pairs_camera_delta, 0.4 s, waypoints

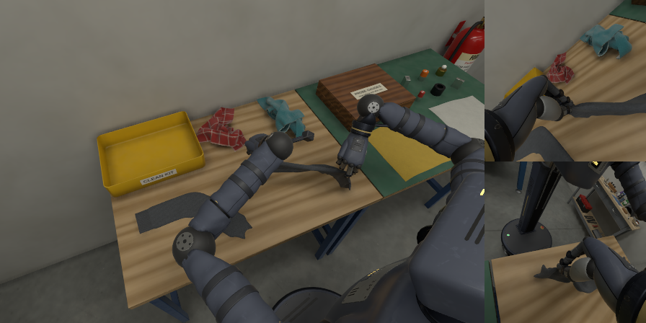R 354 36 907, 2 61 80, -40 73 -55, 0, tips 13 40 125, 23 44 123, 10 53 130, -10 43 56, -22 42 51. L 67 -10 902, 1 57 82, 37 76 -54, 0, tips 14 -38 125, 23 -49 125, 4 -42 122, -10 -43 56, -22 -42 51. Base. Camera 875, -1 -59 -81

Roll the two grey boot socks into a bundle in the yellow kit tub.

R: position x=-1 y=-3 z=-7 rotation rx=+0.2 ry=-0.1 rz=+0.1 thumb thumb_x=+5 thumb_y=+22 thumb_z=-9 index index_x=-3 index_y=-5 index_z=-2 middle middle_x=-5 middle_y=-17 middle_z=-10 ring ring_x=+0 ring_y=+0 ring_z=+0 little little_x=+1 little_y=-1 little_z=+0 | L: position x=-1 y=+2 z=-5 rotation rx=+0.1 ry=+0.0 rz=+0.0 thumb thumb_x=+3 thumb_y=-23 thumb_z=-9 index index_x=-3 index_y=+10 index_z=-4 middle middle_x=+1 middle_y=+5 middle_z=-3 ring ring_x=+0 ring_y=+0 ring_z=+0 little little_x=+0 little_y=+0 little_z=+0 | base forward=+0 left=+0 turn_left=+0.0
